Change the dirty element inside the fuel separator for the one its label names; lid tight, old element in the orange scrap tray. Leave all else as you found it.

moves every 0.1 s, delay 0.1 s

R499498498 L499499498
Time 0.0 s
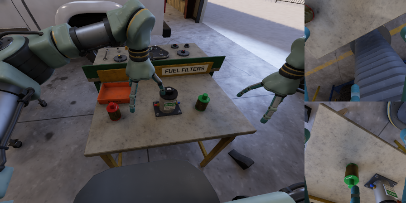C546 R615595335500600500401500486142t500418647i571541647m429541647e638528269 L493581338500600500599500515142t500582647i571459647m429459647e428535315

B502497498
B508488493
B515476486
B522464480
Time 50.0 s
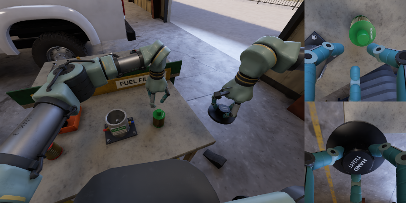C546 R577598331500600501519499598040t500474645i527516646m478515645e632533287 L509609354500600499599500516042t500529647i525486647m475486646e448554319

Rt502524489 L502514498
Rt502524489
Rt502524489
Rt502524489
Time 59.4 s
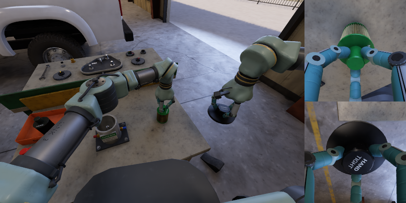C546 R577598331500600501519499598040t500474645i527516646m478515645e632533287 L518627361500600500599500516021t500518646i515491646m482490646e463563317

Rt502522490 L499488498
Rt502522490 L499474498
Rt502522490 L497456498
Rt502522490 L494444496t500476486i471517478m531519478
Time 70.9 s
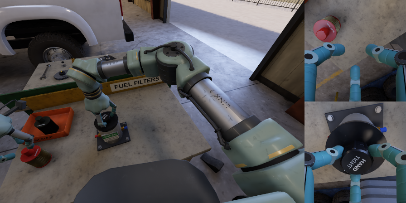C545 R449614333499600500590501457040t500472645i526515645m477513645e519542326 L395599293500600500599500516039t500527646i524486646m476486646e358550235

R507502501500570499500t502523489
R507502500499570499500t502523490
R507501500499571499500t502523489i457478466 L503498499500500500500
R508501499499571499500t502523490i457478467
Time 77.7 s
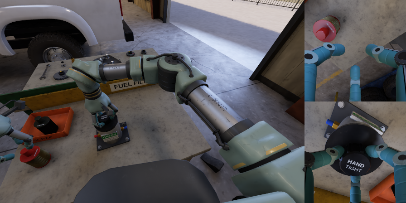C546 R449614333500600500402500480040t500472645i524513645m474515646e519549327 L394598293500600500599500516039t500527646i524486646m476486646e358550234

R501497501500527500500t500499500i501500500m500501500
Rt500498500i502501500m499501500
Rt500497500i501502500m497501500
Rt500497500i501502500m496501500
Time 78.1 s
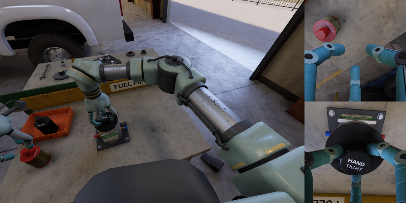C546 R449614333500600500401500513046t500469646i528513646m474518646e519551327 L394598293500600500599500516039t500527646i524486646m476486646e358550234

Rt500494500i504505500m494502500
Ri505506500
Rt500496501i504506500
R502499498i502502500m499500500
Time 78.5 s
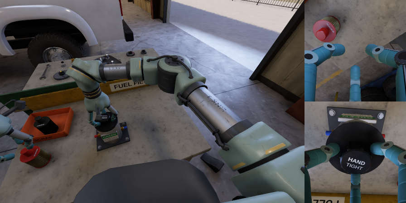C546 R449614334500600500401500513058t500463646i532518646m468519646e519551327 L394598293500600500599500516039t500527646i524486646m476486646e358550234

R502499498500488500500
R502499498500465500500
R501499499500444500500i499500500
R501498499500433500500
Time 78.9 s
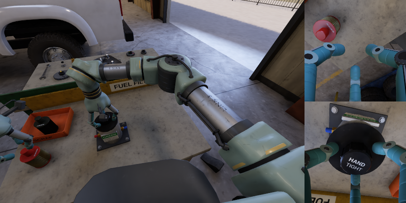C546 R449614333500600500400500492060t500462647i533519646m467519646e519550327 L394598293500600500599500516039t500527646i524486646m476486646e358550234

R501498499500430501500
R502499499500429500500e498494498
R502499499500429500500
R502499499500429500500
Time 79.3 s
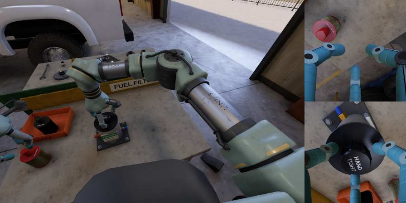C546 R449614333500600500438500421060t500462647i533519646m467519646e519547326 L394598293500600500599500516039t500527646i524486646m476486646e358550234

R501498499500429501500
R501498499500429501500
R501499499500429500500
R502499499500429500500
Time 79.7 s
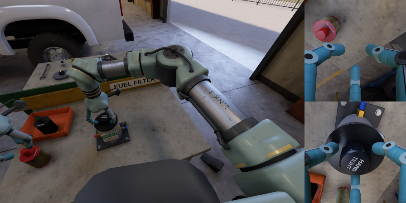C546 R449614333500600500516500401060t500462647i533519646m467519646e519544326 L394598293500600500599500516039t500527646i524486646m476486646e358550234

R502498499501429500500
R502498499500429500500
R501498499500428500500
R501499499500428500500
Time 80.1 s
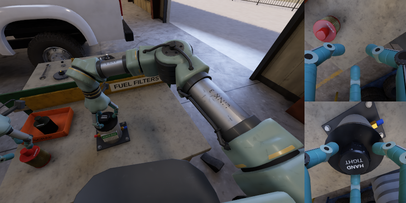C546 R449614333500600500584500446060t500462647i533519646m467519646e518541325 L394598293500600500599500516039t500527646i524486646m476486646e358550234

R501499499500429501500
R502499498500429501500
R502498498500429500500
R502498499500429500500
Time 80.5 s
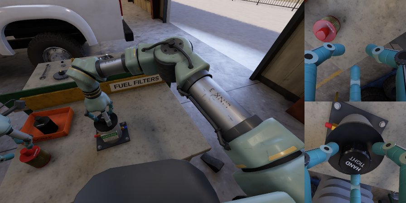C546 R449614333500600500596500526060t500462647i533519646m467519646e518539325 L394598293500600500599500516039t500527646i524486646m476486646e358550234

R501498499500429500500
R501499499500429500500
R501499499500441500500t500509500i493496500m507496500
R501499499500462500500t500512500i490494500m510494500
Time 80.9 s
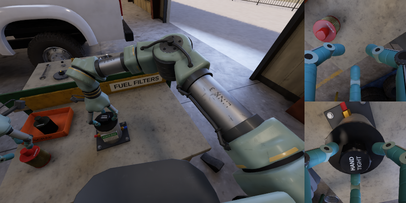C546 R449613333500600500545500589059t500462647i532519646m468519646e517537324 L394598293500600500599500516039t500527646i524486646m476486646e358550234

R501499499500496500500t500513500i490494500m510494500
R502499499500530500500t500501500i499499500m500499500
R502499499500555500500t500514494i484489493m515491493e500509502
R502499499500568500500t500526486i469481481m530482481
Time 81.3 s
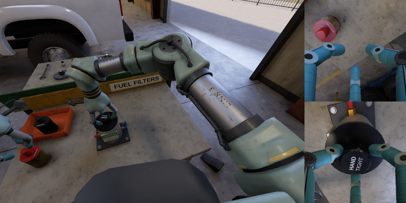C546 R449613333500600500544500590046t500469648i527516647m474516647e517537324 L394598293500600500599500516039t500527646i524486646m476486646e358550234

R502499499500571500500t500535480i461477471m537477472
R501498499501572500500t500535480i461476471m536476472
R502498500501571500500m535475473
R502498500501571500500i463476473
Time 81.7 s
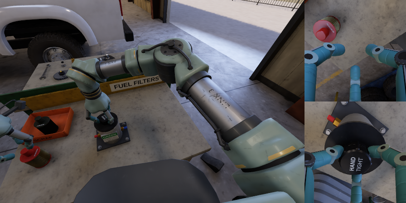C546 R449614333500600500596500529040t500472646i524516645m478516645e518540325 L394598293500600500599500516039t500527646i524486646m476486646e358550234

R502497500500571500500
R502497500500572500500
R502498500500572500500
R502498500500572500500
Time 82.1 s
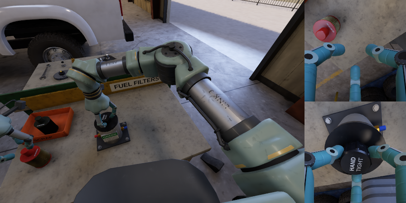C546 R449615333500600500586500449040t500472646i524516645m478516645e518542325 L394598293500600500599500516039t500527646i524486646m476486646e358550234

R503497500500572500500m534474473
R503497500500572500500
R503498500500572499500
R503498500500571500500e498511501
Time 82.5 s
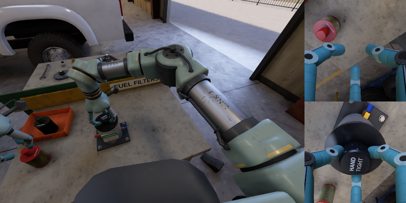C546 R449615333500600500519500402040t500472646i524516645m477516645e519543326 L394598293500600500599500516039t500527646i524486646m476486646e358550234

R503498499500571500500
R503497499500571500500i464474473m534473473
R503497499500572500500
R503498499500572500500
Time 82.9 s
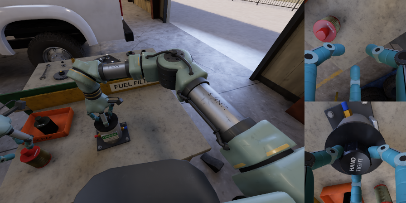C546 R449615333500600500441500420040t500472646i524516645m477516645e519547326 L394598293500600500599500516039t500527646i524486646m476486646e358550234

R503498499500572500500
R503497499499572500500
R503497499499559500500t500518493i480485490m519485490
R503497499500538500500t500501500i499500500m501500500
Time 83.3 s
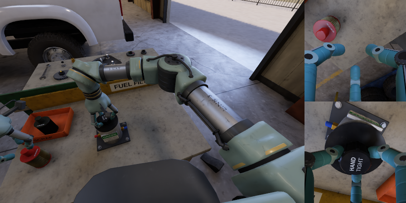C546 R449615333500600500400500491041t500472646i524516645m477516645e520550327 L394598293500600500599500516039t500527646i524486646m476486646e358550234

Rt500498500i501500500m499500500
R502498498500505500500t500497500i501501500m498500500
Rt500497500i501501500m497500500
Rt500494500i504502500m494501500
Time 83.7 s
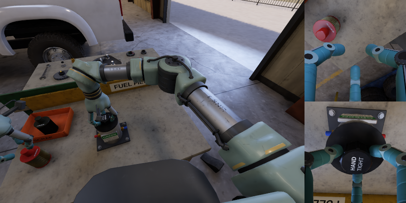C546 R449615333500600500401500514047t500469646i527518646m475519646e520551327 L394598293500600500599500516039t500527646i524486646m476486646e358550234

Ri506502500m492500500
Rt500496500i505501500
Rt500498500
Ri501499500
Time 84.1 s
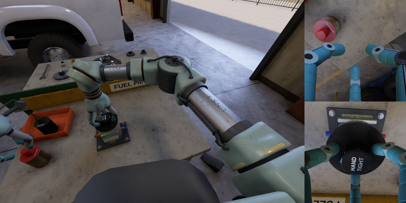C546 R449615333500600500401500514059t500463646i532520646m467519646e519551327 L394598293500600500599500516039t500527646i524486646m476486646e358550234

R501499498
hold
R501499498
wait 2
R501498499500478500500
R501498499500456500500
